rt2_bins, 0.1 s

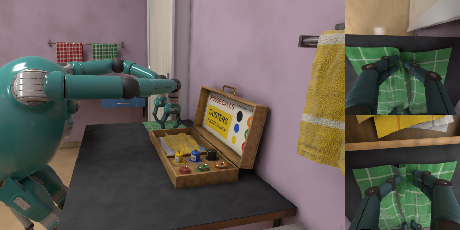R 626 27 19, -5 1 -100, -100 -1 5, 23, tips 0 -11 146, 12 29 147, -12 29 147. L 613 212 18, 2 0 -100, 100 -1 2, 11, tips 0 13 146, 12 -15 147, -12 -15 146. Base. Camera 343 -1138 413, 23 94 -25, 97 -24 2

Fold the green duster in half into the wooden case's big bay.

0 127 127 127 128 123 128 209 128 128 128 128 128 128 128 128 128 128 128 128 128 128 128 237 128 128 128 128 128 128 128 128 128 128 128 128
